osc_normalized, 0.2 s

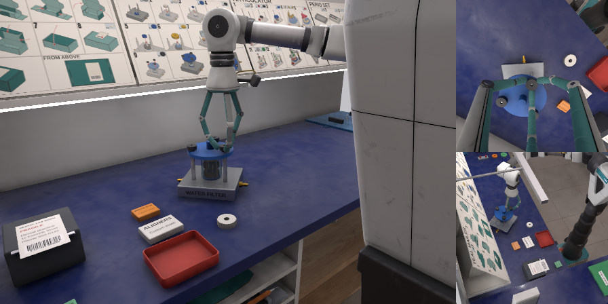R 565 -180 143, 0 0 -100, -15 99 0, 26, tips 0 -20 199, 17 10 199, -16 9 200. Base. Camera -56 272 408, 75 -56 -35, -60 -80 -2

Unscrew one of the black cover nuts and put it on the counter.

[-0.004, -0.003, 0.004, 0.001, 0.001, 0.054, 0.75, 0.000, -0.025, 0.001, -0.007, -0.004, 0.000, 0.020, -0.008, 0.000, 0.000, 0.000, 0.000]
